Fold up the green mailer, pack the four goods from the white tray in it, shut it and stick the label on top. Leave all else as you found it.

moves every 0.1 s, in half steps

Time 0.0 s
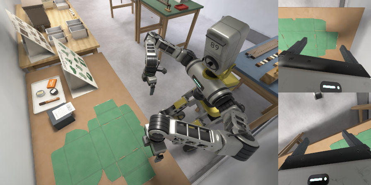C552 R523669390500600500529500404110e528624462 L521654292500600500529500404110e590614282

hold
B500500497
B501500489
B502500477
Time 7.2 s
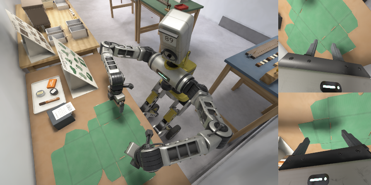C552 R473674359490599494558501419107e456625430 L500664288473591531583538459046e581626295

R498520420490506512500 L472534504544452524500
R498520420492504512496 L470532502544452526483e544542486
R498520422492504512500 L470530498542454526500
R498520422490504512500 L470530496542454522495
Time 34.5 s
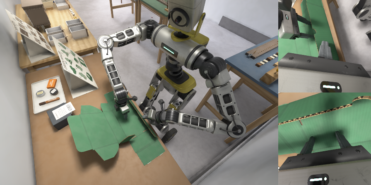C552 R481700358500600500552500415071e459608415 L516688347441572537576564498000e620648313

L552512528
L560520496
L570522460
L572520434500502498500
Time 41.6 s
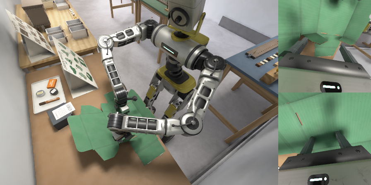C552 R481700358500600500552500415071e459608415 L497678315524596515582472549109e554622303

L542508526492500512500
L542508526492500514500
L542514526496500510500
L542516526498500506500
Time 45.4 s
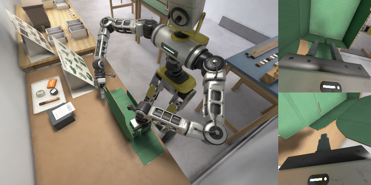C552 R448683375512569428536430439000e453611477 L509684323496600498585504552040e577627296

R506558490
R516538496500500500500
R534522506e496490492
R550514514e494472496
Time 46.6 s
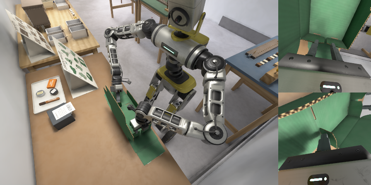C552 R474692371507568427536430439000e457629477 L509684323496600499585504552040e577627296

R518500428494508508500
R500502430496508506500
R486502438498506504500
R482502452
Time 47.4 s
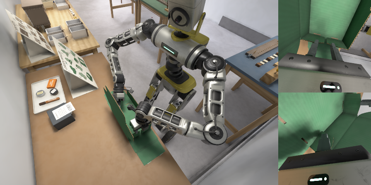C552 R475692356500565424536429439000e459638466 L509684323496600499585504552040e577627296

R508502566504494494500
R494502564504492494500
R480504556504492494500
R470502546504494494500
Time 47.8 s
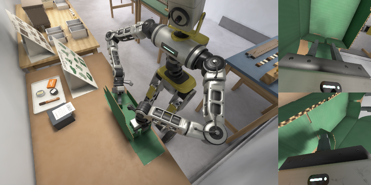C552 R475692370506567426537429439000e458631477 L509684323496600499585504552040e577627296

R462496534
R468494522502498498500
R482498510
hold
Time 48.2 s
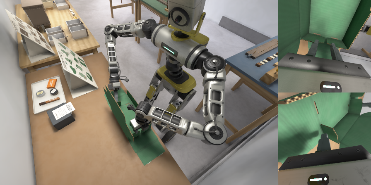C552 R469691376509567427537429439000e457623481 L509684323496600499585504552040e577627296

hold
hold
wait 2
R498506496
hold
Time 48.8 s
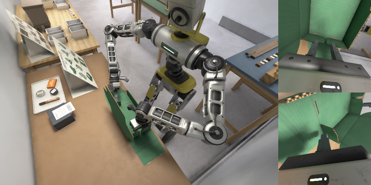C552 R469691376509568427537430439000e457623481 L509684323496600499585504552040e577627296

R498504496
hold
hold
R500482520504494494500e492460506
R502460542506488490500e490424520
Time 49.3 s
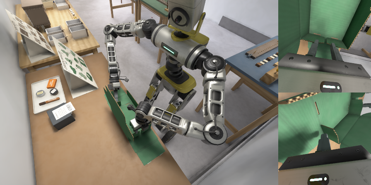C552 R470691376510568427537430439000e456620481 L509684323496600499585504552040e577627296

R500448550508488488500e502430538
R528450562512482482500e520460556
R566454578514472474500
R592478580514466472500
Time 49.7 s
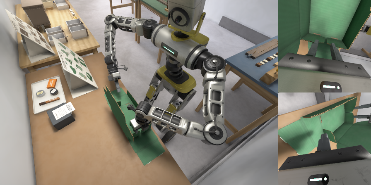C552 R476679391529571436536430439000e460610492 L509684323496600499585504552040e577627296

R600512572514468474500
R576546544512480482500
R540566512506492492500
R512562492
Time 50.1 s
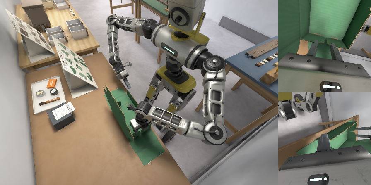C552 R492687401547570446536429439000e461613493 L509684323496600499585504552040e577627296

R496542484
R476522472
R460512460
R456508450e480508454
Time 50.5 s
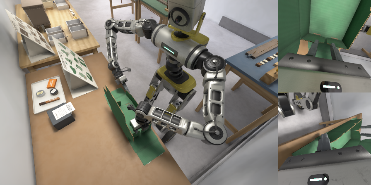C552 R488693396547570447536429439000e458617487 L509684323496600499585504552040e577627296

R458506442
R470504432502496498500
R486502426504492494500
R506502426506490492500
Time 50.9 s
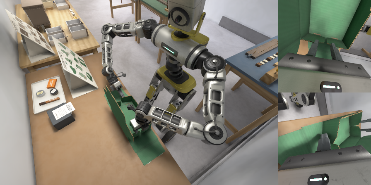C552 R482693385550570449537429440000e453620473 L509684323496600498585504552040e577627296

R524502430506490490500
R542500442506490492500
R556500456504492494500e496506442
R560500472502496494500e498502458
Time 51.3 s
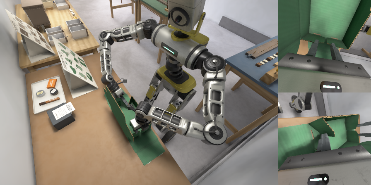C552 R490693370559568456537429440000e451623458 L509684323496600499585504552040e577627296

R556502488502496496500
R540502498
R520502500
R484502500500502500500
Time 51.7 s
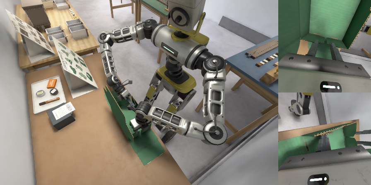C552 R499693369560568457537429440000e451623454 L509684323496600499585504552040e577627296

R454502502500502500500
R434502510498504502500
R434504524498506504500
R446504536496508508500
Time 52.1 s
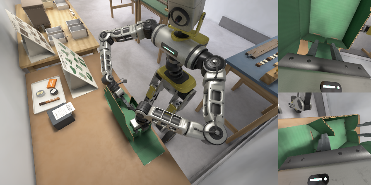C552 R488693372558568455536429439000e452623461 L509684323496600499585504552040e577627296

R460502542496510508500
R472498544496508506500
R482496544
R492496528
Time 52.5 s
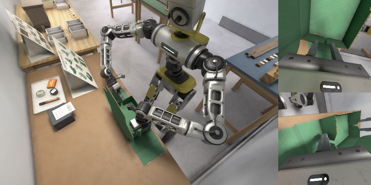C552 R482692382552569450536429440000e453621473 L509684323496600499585504552040e577627296

hold
hold
R498502498
R496502500502500500500e496490496
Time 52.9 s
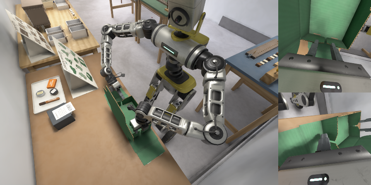C552 R482692383552569450536429440000e454620474 L509684323496600499585504552040e577627296

R478496522514504518500e492458504
R454486550530510540500e494432520
R440482566538516550500e498426526
R434486570540516552500
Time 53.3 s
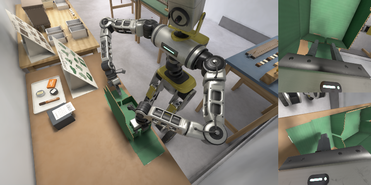C552 R474689392531587461546451426000e453608477 L509684323496600499585504552040e577627296

R426496574548510548500
R418508578556504538500
R430532566550500526500
R452554550536498518500
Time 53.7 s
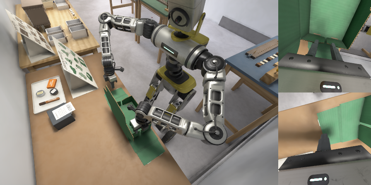C552 R459691408503600494551493414000e452603475 L509684323496600499585504552040e577627296

R476548530520498510500
R490520510508500504500
hold
R498502496
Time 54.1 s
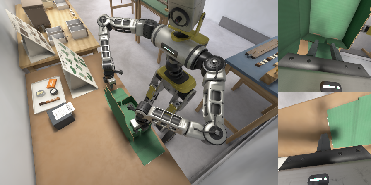C552 R456697412498600503551503414000e451605472 L509684323496600499585504552040e577627296

hold
R500510496e498500488
R500520494
R500522494
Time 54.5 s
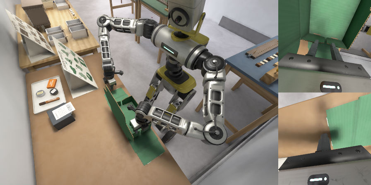C552 R456699412498600503551504414000e450605470 L509684323496600499585504552040e577627296

R500518496
R502510492
R504506490
R504502488
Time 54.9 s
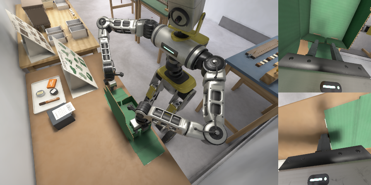C552 R457701411498600503551504414000e450606468 L509684323496600499585504552040e577627296

R504502490
R502498492
R502494494
R500486494498500498500
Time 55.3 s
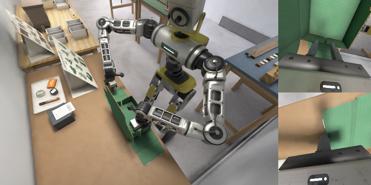C552 R458700410498600503551504414000e450606467 L509684323496600499585504552040e577627296

R502482494494500496500
R502480492488500492500
R504478490482500488500
R506478486476500484500
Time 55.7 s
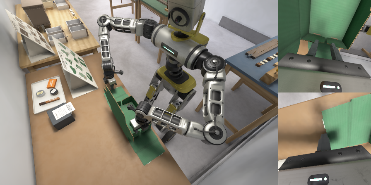C552 R458696409503600496551495414000e451605473 L509684323496600499585504552040e577627296

R506478484472500482500
R508478480472500482500
R510480478472500482500
R514484472474500484500
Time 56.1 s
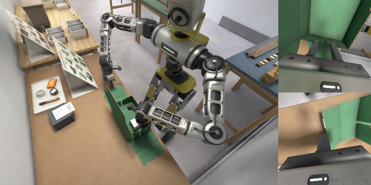C552 R459691407515596476549472417000e455605483 L509684323496600498585504552040e577627296

R518490464478500488500
R524498456486500492500
R526502456e486500464
R518502468
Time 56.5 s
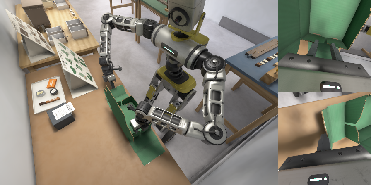C552 R463690401520592467547461421000e454606481 L509684323496600499585504552040e577627296

R508502484
hold
hold
R500506492496500502525
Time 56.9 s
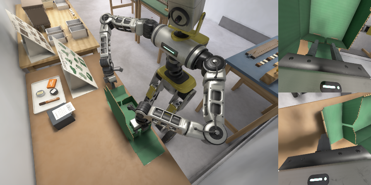C552 R465689398520592466547461421000e453605480 L509684323496600499585504552040e577627296

R500506486490500506540
R500496484482498510540
R500488486474498512532
R508482480468498512500
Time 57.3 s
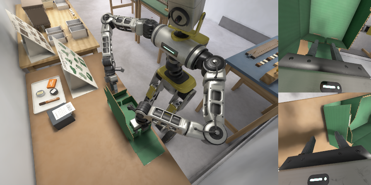C552 R465689396514588455551455427072e455606484 L509684323496600499585504552040e577627296

R518480468468496510506
R526484456470494510500
R532492450472494512490 L500528496502500496500
R536496446478494512500
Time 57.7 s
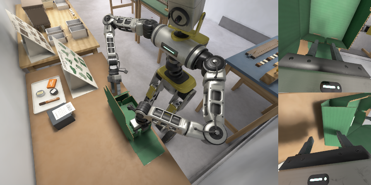C552 R470685388508577436558444440067e456610486 L509684323496600499586504552040e577627296

R536498444484496512488
R530494450488498514500
R524490458492500512493
R520492464498502508500
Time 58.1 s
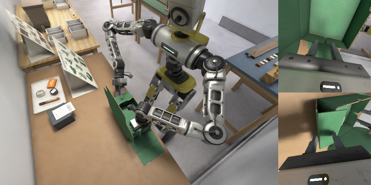C552 R476683378502571429564445446049e455618480 L509684323496600499586504552040e577627296

R516494468506504506495
R514500470514508510500
R514506472522512514500e482510424
R510512480524514514500
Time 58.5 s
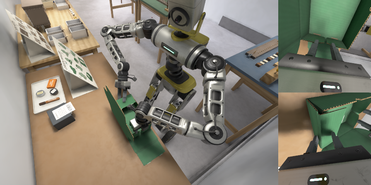C552 R480682371492577436564455438044e452621469 L509684323496600499586504552040e577627296

R504514490524514512494
R498518496524514514500
R498520498522512514500
R498518500516508508500
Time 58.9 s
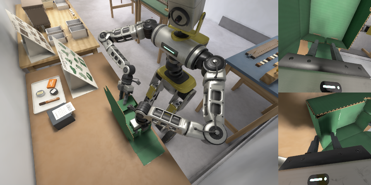C552 R480684370478584451561472426038e451623455 L509684323496600499586504552040e577627296

hold
hold
hold
R496514500510504504496
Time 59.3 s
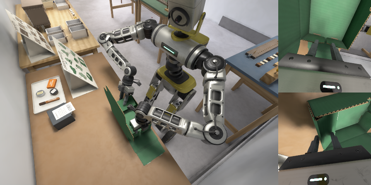C552 R480685370476585454560475424038e451623453 L509684323496600499586504552040e577627296

R496524500518510510490
R496532502520512512500
R498538502518510510492
R496540504516510506500
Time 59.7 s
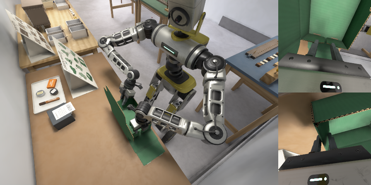C552 R479690372466588467555491417022e453626443 L509684323496600499586504552040e577627296

R496540504514506504492
R494538508510504504500
R496538506508504502491
R494528506
